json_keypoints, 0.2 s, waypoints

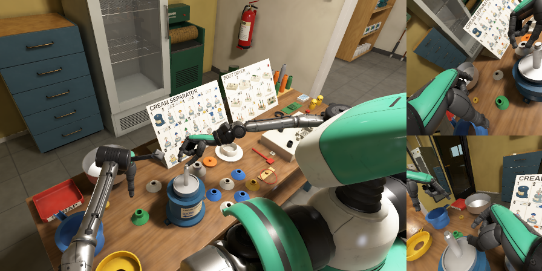R 507 205 949, -36 66 -66, 81 57 12, 8, tips 15 31 124, 15 64 126, 7 44 74, -10 41 66, -21 39 59. L 460 395 980, 0 0 -100, -99 14 0, 69, tips 15 11 123, 15 -104 124, 6 -43 75, -10 -40 66, -21 -39 59. Camera -80 401 1586, 70 -31 -64, -36 -93 6
{"right": {"points": [550.0, 126.4, 1028.4, 495.6, 197.4, 947.2, 518.1, 213.0, 950.5], "thumb": [14.7, 31.0, 124.1], "index": [15.3, 63.6, 126.0], "middle": [6.5, 43.6, 74.3], "ring": [-9.7, 40.5, 65.9], "little": [-21.0, 39.1, 59.5]}, "left": {"points": [459.3, 394.9, 1100.2, 415.3, 400.9, 980.1, 503.8, 388.3, 980.3], "thumb": [15.0, 10.7, 123.4], "index": [15.4, -104.0, 124.3], "middle": [6.1, -43.4, 74.8], "ring": [-9.7, -40.0, 65.7], "little": [-21.5, -38.8, 59.5]}}

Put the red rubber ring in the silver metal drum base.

{"right": {"points": [546.4, 92.8, 1029.3, 484.3, 151.3, 941.4, 523.2, 179.8, 946.4], "thumb": [14.7, 15.0, 124.1], "index": [14.3, 79.6, 126.0], "ring": [-9.7, 40.6, 65.9], "little": [-21.6, 39.0, 59.7]}, "left": {"points": [459.2, 394.7, 1100.3, 424.2, 399.4, 980.3, 494.7, 389.4, 980.4], "thumb": [15.0, -4.3, 124.4], "index": [15.4, -92.0, 125.3], "middle": [6.0, -42.8, 74.4], "ring": [-9.8, -40.3, 65.2], "little": [-21.3, -38.8, 59.5]}}
